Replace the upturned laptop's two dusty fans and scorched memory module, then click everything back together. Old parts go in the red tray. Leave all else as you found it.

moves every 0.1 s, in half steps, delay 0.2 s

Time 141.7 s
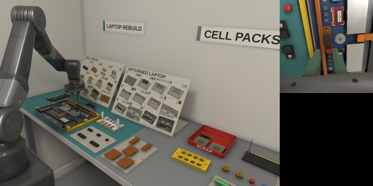C521 R408626531500600500436500423021e389504466

R592500494
R575508494
R554516496
R527524497
R508524499
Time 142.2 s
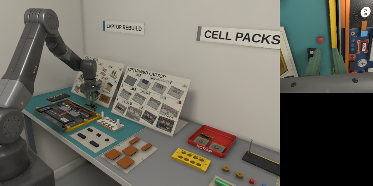C521 R433627530500600500436499423021e403508468

R501516498
hold
hold
hold
R498506499
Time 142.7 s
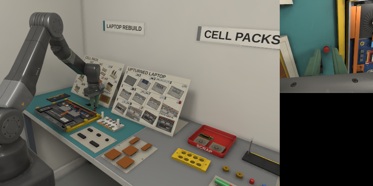C521 R435631530500600500436500423021e404510470

R498516499
R500520497
R500518497
R500510497
hold
hold
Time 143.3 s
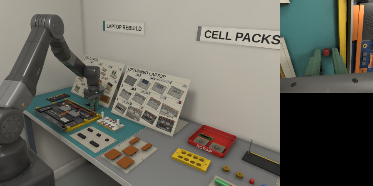C521 R435635531500600500436500423021e404512472

R501498498502500501478
hold
hold
R500498497
hold
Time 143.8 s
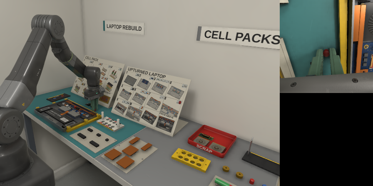C521 R435636531499600500436500423012e404512472

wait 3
R500484497
R498468496
R487454494
R472450488
R443464480
R421486473
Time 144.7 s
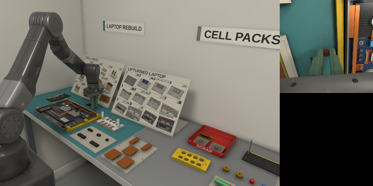C521 R433629530500600500436500423011e401507467

R421498473
R436502477500500500500
R462508485
R484516491
R497512498
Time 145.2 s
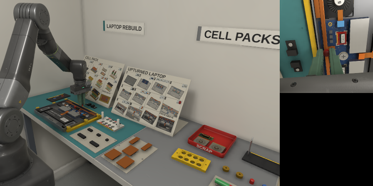C521 R416626525500600500436500423011e393502463

R500504497
hold
hold
R502508497
R502518497
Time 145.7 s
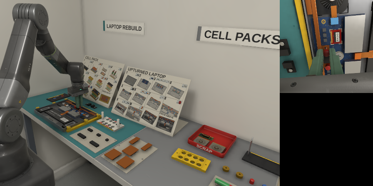C521 R414628524500600500436500423011e392502464

R501524496
R500522497
R500522497
R500530497
R500532497
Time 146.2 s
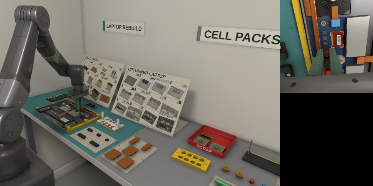C521 R414632524500600501436500423011e392504466

hold
hold
R500524497
R500514497
R500504497
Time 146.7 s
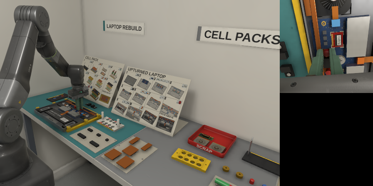C521 R414632524500600501436501423011e392504466

R500496497
R500494497
hold
hold
R500494497500500500510
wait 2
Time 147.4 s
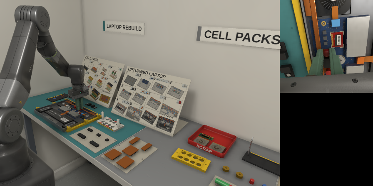C521 R414632524500600500436500423011e392504466

hold
hold
hold
hold
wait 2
R500482497
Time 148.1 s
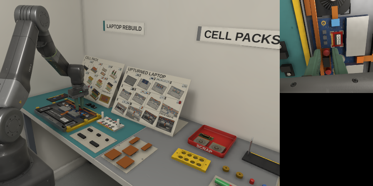C521 R414632524500600500436500423021e392504466

R501462496500500500540
R504434491500500500540
R508412481500500500540
R516404467500500500540
R522406455500500500540
R526408450500500500540
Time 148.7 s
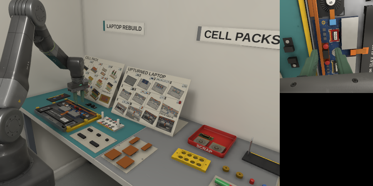C521 R415618522500600500436500423043e392497457

R526408450500500500540
R527408448500500500540
R525408447500500500529
R524410448
R523416453
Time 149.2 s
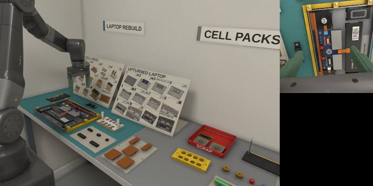C521 R422593509500600501436500423101e392486435

R518438464
R512460476
R505480489
R502494497
hold
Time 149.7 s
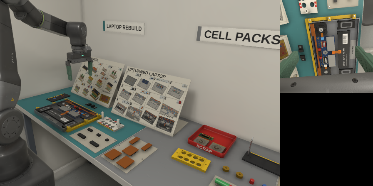C521 R427574498500600501436500423110e391481420

hold
hold
hold
R500500500
hold
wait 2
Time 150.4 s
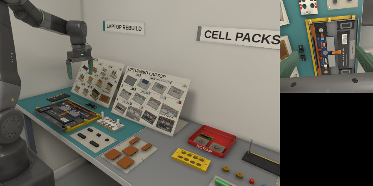C521 R427573498500600500436500423110e391481420

hold
hold
hold
hold
hold
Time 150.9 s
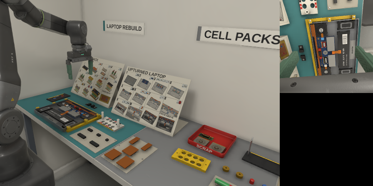C521 R427573499500600500436500423110e391481420

hold
hold
hold
hold
hold
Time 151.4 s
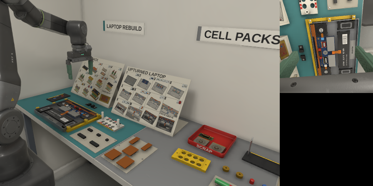C521 R427573499500600500436500423110e391481420

done
